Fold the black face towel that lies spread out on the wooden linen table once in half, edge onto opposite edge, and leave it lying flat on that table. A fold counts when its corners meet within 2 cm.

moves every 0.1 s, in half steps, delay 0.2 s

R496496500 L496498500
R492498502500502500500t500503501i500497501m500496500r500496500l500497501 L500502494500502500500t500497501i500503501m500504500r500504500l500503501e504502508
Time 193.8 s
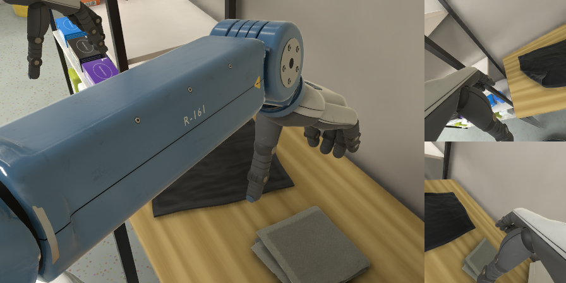C541 R526616368499600500572500569136t521485675i530648677m506649678r482650673l460647646e441535259 L417613454500600500428500430136t521515675i530352677m506351678r482350673l460353646e300612424

R484502505500504498500t500507501i500493501m500493500r500493500l500495503 L506506486500506498500t500493501i500507501m500507500r500507500l500505503e501504524
R474506507500506498500t500510501i500490501m500490500r500490500l500493504 L513512480500512498500t500490501i500510501m500510500r500510500l500507504e501508544
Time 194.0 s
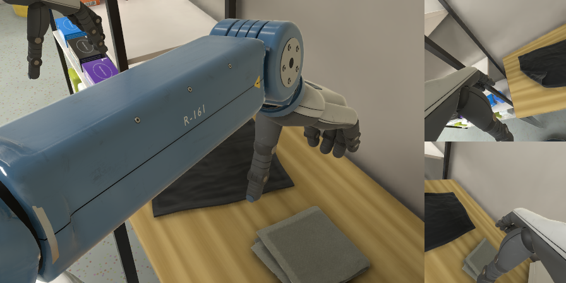C541 R526616368499600500572500569136t521485675i530648677m506648678r482649673l460646646e441535259 L417613453500600500428500431136t521515675i530352677m506352678r482351673l460354646e300612425

R466508507500506498500t500511500i500490500m500489500r500490500 L519516473500516498500t500489500i500510500m500511500r500511500e506510562
R462508511500508498500t500510500i500490500m500489500r500489500l501494503 L525520469500520500500t500490500i500510500m500511500r500511500l501506503e514510574
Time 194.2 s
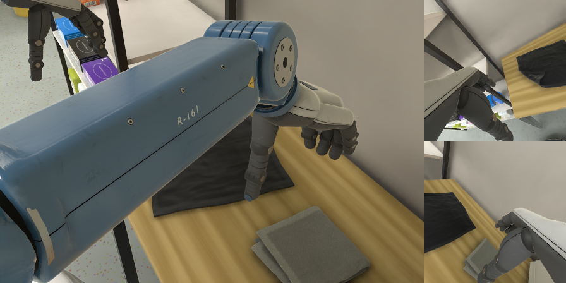C541 R523617368500600500574500567128t521492677i530641678m506642678r482643673l460642648e439537259 L419615451500600501426501433128t522508677i530359678m506358678r482357673l460358648e300612429

R456512511500510498500t500510500i500490500m500489500r500489500l501494503 L531524467498522500500t500490500i500510500m500511500r500511500l501506503e518506565
R454514514502510500500t500510500i500490500m500489500r500489500l500492503 L537526467498524498500t500490500i500510500m500511500r500510500l500508503e519504543
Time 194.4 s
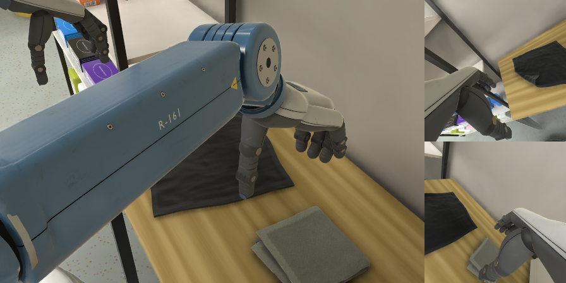C541 R520618369500600500576500565115t521498676i530634678m506635678r482636673l460639650e437540258 L421617448500600501421501438115t522502677i530366678m506365678r482365673l460361650e301613436

R450518514502510500500t500511500i500490500m500489500r500490500l500491503 L541528469498526498500t500489500i500510500m500511500r500510500l500509503
R452516512500510498500t500511500i500489500m500489500r500490500l500493503 L541528471498526498500t500489500i500511500m500511500r500511500l500507503
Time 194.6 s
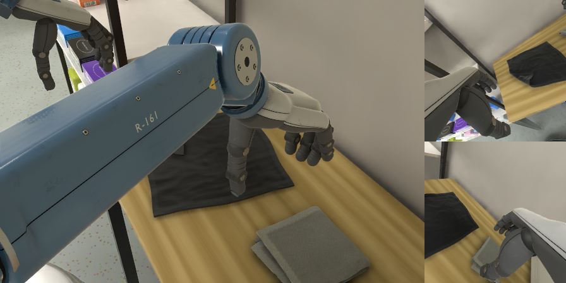C541 R516620371501600500578499562102t521504677i530628678m506628678r482628673l461634652e433543259 L425620445500600501416501445102t522495677i530372678m506372678r482371673l461366652e303614442

R452516512500510498500t500511500i500489500m500489500r500489500l500492502 L543524475498526498500t500489500i500511500m500511500r500511500l500508502
R452518514502510500500t500510500i500489500m500489500r500489500l500491501 L545524476498526498500t500490500i500511500m500511500r500511500l500509501
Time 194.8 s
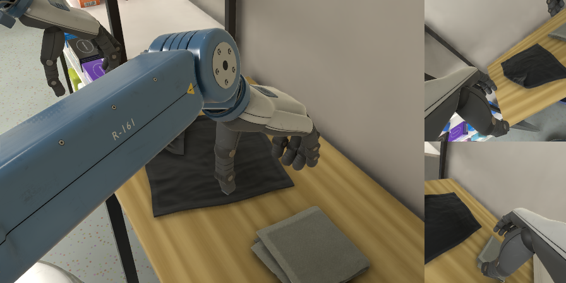C541 R511622372501600501580498559088t521511677i530621678m506621678r482622673l461628654e429548259 L430623442500600501412500453088t522489677i530379678m506379678r482378673l461372654e305614444

R452520514502510500500t500510500i500489500m500489500r500489500l500490500 L545524478498526498500t500490500i500511500m500511500r500511500l500510500
R452518514500510500500t500510500i500489500m500489500r500489500l500490499 L547526480498524498500t500490500i500511500m500511500r500511500l500510499
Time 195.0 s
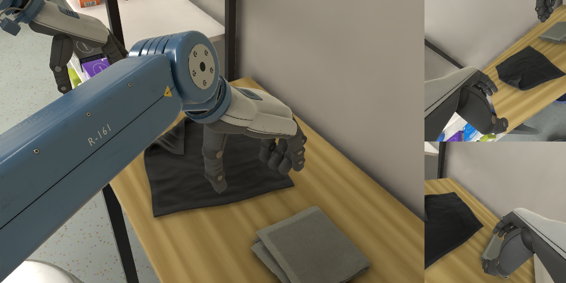C541 R506624373502600501583498556075t521518677i530614678m506614678r482615673l461622656e425552260 L434625439500600501408500461075t522482677i530386678m506386678r482385673l461378656e308614446

R452520512500510498500t500509500i500489500m500490500r500489500l500490500 L549524482498524496500t500491500i500511500m500510500r500511500l500510500
R452522512500510498500t500509500i500494500m500495500r500495500l500490500 L550524484498524496500t500491500i500506500m500505500r500505500l500510500
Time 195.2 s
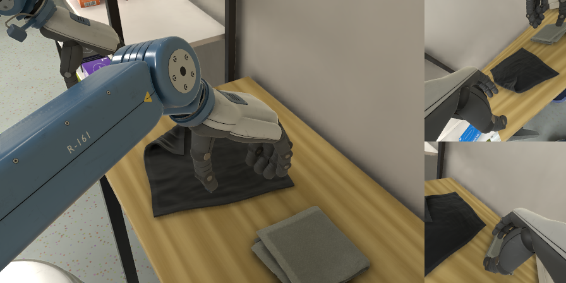C541 R502626375502600501585498553062t521524677i530607678m506607678r482608673l461615655e420557261 L439628437499600501405499470062t522476677i530393678m506393678r482392673l461385655e311614449

R454522512500510500500t500502500i500499500m500499500r500495500l500494500e460536515 L550524484500526498500t500498500i500501500m500501500r500505500l500506500
R456522513502510500500t501508498i500493498m500497499l500494500e462534515 L550524486500526498500t500492498i500507498m500503499l500506500
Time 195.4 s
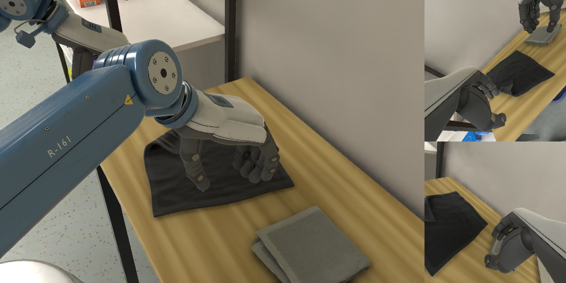C541 R497629376503600501587497550051t521529677i530601678m506601678r482602673l461609655e415562263 L445631436500600500402500478050t522471677i530399678m506399678r482398673l461391655e315613451

R456524513502510500500t500499500i500498500m500498500r500498500l500499500e459536517 L552524486498524498500t500501500i500502500m500502500r500501500l500501500
R454526512500510500500t500502500m500497500l500497500e453538520 L550524488498524498500t500498500m500503500r500501500l500503500
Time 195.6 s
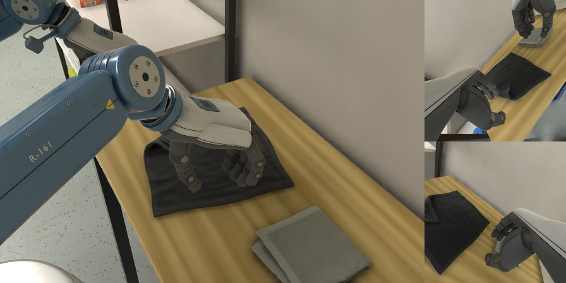C541 R493631377503600502588497547048t522531676i530600678m506601678r482600673l461606655e411565264 L450634434499600501401499487048t522469676i530400678m506399678r482400673l461394655e319612454

R456524511500510498500t500507499i500498500m500498500e453536522 L550522486498524496500t500493499i500502500m500502500
R456528511500510498500t501522495i500489497m500495498e451534522 L550524488498524496500t502478495i500511497m500505498
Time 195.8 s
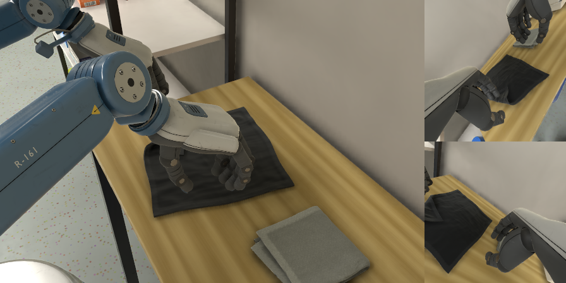C541 R489634378503600502590496543046t522532676i530598678m506599678r482600673l461604655e406569266 L455637433499600501400499496045t521468676i530402678m506401678r482400673l461396655e324612457

R456530511500510498500t500500501i500501500m500500501e451534524 L550524488498526498500t500500501i500499500m500499500e552484544
R458530511500508500500m500501501e449532526 L552522488498526498500m500498501e558474564
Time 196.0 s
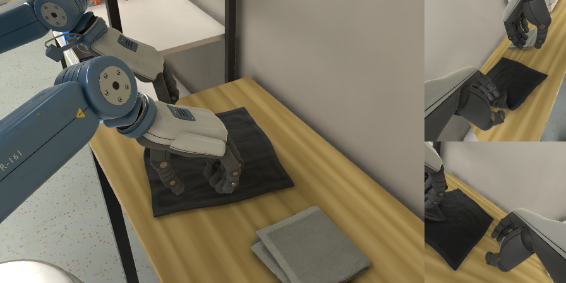C541 R485637380504600502592495540033t522541675i530594677m506597677r482600673l461603655e400573268 L461640432499600501400499505033t522459675i530406677m506403677r482401673l461397655e328611460

R460532511500508500500t499488503e449530526 L552524488498524498500e558472560
R464530511500508500500m500501500e455526524 L548522488498522496500e554472550
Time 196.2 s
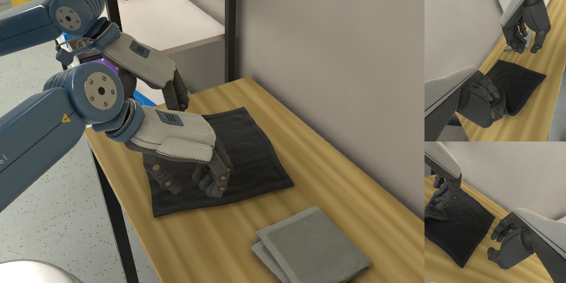C541 R481640381505600501593495537037t522539676i530597678m506598678r482600673l461603655e394576271 L466642430499600501401499514038t522461676i530403678m506402677r482401673l461397655e334608466

R468526507500508500500 L540518489498520496500t500501500e550472550
R474520505 L530512491498516496500e541476543
